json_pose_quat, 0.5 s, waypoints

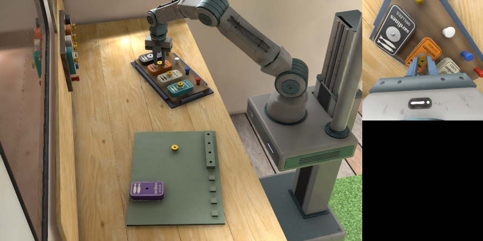R 476 -443 68, 0 0 -100, -90 43 0, 24. Base. Camera 767 1180 1174, -17 -73 -66, -97 24 -1
{"arm": {"position": [0.476, -0.443, 0.068], "rotation": [0.001, -0.534, 0.845, 0.001], "gripper": 0.024}, "base": [0.000, 0.000, 0.000]}

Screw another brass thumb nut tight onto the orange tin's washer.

{"arm": {"position": [0.476, -0.443, 0.067], "rotation": [0.002, -0.398, 0.917, 0.001], "gripper": 0.019}}
